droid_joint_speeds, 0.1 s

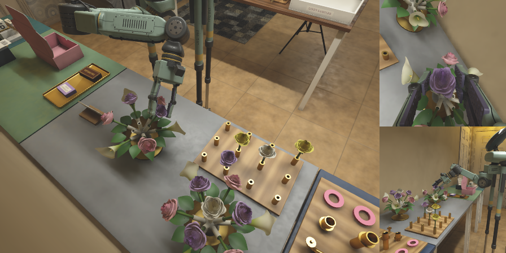R joints 35 109 -76 130 -115 94 53, 696 192 216, 74 -1 -67, 45 -73 51, 45. Torso joints 577. Base. Camera 1110 440 737, -58 -21 -79, -31 95 -3

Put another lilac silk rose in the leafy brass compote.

[0.09, -0.07, -0.12, 0.09, -0.13, -0.07, 0.03, 0.64, 0.000, 0.000, 0.000, 0.00]
